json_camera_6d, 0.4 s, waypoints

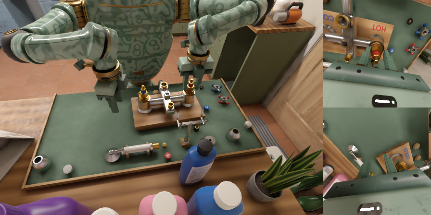R -146 -12 534, -2 65 76, 8 -76 65, 39. L 112 -80 627, -2 65 76, 99 -11 13, 37. Base. Camera 1440, 3 -65 -76
{"right": {"position": [-0.146, -0.012, 0.534], "rotation": [-0.997, -0.069, 0.037, 0.077, -0.759, 0.647], "gripper": 0.039}, "left": {"position": [0.112, -0.080, 0.627], "rotation": [-0.171, -0.755, 0.633, 0.985, -0.114, 0.129], "gripper": 0.037}, "base": [0.000, 0.000, 0.000]}

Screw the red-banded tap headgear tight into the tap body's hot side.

{"right": {"position": [-0.146, -0.012, 0.534], "rotation": [-0.997, -0.069, 0.038, 0.077, -0.758, 0.647], "gripper": 0.039}, "left": {"position": [0.111, -0.080, 0.627], "rotation": [-0.538, -0.654, 0.532, 0.842, -0.398, 0.363], "gripper": 0.037}, "base": [0.000, 0.000, 0.000]}
